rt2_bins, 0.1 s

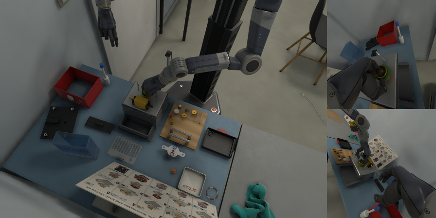R 459 -275 312, 15 21 -97, 55 79 26, 43, tips 16 18 125, 24 76 126, 7 75 126, -10 40 66, -21 39 59. L 476 -11 174, -9 -6 -99, -76 64 3, 3, tips 18 -33 106, 19 -58 107, 7 -44 65, -10 -41 57, -22 -41 52. Base. Camera 898 404 1068, -38 -30 -88, -67 74 4

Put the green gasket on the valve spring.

0 128 128 128 128 128 128 143 128 128 128 128 128 128 128 128 128 128 128 128 128 128 128 128 128 130 128 128 128 245 128 128 128 128 128 128 128 128 128 128 128 128 128 128 128 128 128 128
